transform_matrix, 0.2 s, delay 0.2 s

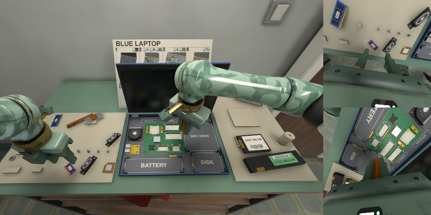R 423 -83 105, 1 -1 -100, 67 74 0, 16. L 333 296 82, 0 0 -100, -5 -100 0, 47. Base. Head -1 47. Camera 151 -1 508, 68 -1 -73, -1 -100 0
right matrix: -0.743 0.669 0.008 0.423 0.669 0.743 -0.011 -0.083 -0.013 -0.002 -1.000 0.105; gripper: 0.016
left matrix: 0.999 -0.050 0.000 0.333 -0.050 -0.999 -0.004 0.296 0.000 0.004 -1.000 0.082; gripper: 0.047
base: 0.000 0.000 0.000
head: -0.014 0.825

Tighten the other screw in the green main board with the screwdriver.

right matrix: -0.978 -0.208 0.011 0.424 -0.208 0.978 0.001 -0.083 -0.011 -0.002 -1.000 0.105; gripper: 0.010
left matrix: 0.999 -0.050 -0.001 0.333 -0.050 -0.999 -0.004 0.296 -0.001 0.004 -1.000 0.082
head: -0.016 0.826
